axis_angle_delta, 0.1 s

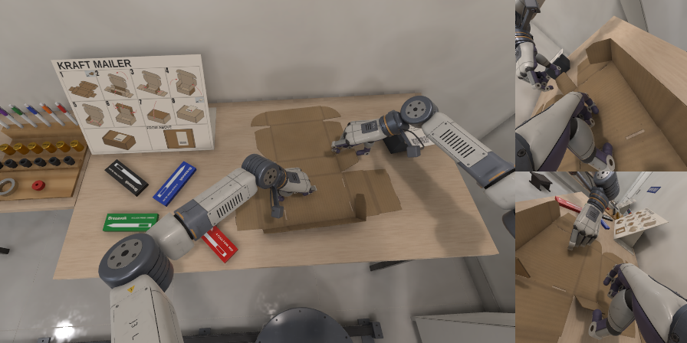R 653 -124 60, 2 10 -99, 13 99 10, 32, tips 15 15 108, 15 80 110, 6 43 74, -10 40 66, -22 39 60. L 540 49 2, 2 0 -100, -17 99 0, 40, tips 16 -6 109, 15 -80 110, 6 -43 74, -10 -40 66, -21 -39 60. Base. Camera 252 166 728, 47 -1 -88, -5 -100 -2

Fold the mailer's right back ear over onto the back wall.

right position: -0.2 2.9 -0.1; rotation: 0.52 0.86 -0.01 0.5; gripper: 3.1; thumb: 0.3 0.1 0.1; index: 0.0 0.0 0.0; middle: 0.0 -0.1 0.0; ring: 0.0 0.0 0.1; little: 0.1 0.0 0.1
left position: -0.4 0.4 -1.7; rotation: 0.22 0.97 -0.08 0.9; gripper: 4.7; thumb: 0.3 0.4 0.0; index: -0.1 -0.6 0.2; middle: 0.0 0.0 0.0; ring: 0.0 0.0 0.1; little: 0.1 0.0 0.0
base: 0.0 0.0 0.0
